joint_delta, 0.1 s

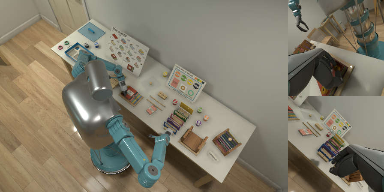R joints 35 102 -65 135 41 -28 47, 328 -361 972, 0 0 -100, 95 30 0, 11, tips 15 33 125, 22 60 126, 4 60 125. L joints 34 57 -66 107 86 -51 -65, 309 193 829, 0 0 -100, 12 99 0, 9, tips 18 -30 106, 18 -64 108, 6 -43 74. Torso joints 381. Base. Camera -90 -664 2438, 28 40 -87, 82 -57 1

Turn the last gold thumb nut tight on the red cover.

R500500500500499500500501t500499500i500500500m500500500 L500500500500501499496499t500499500i500501500m500500500 B500500500
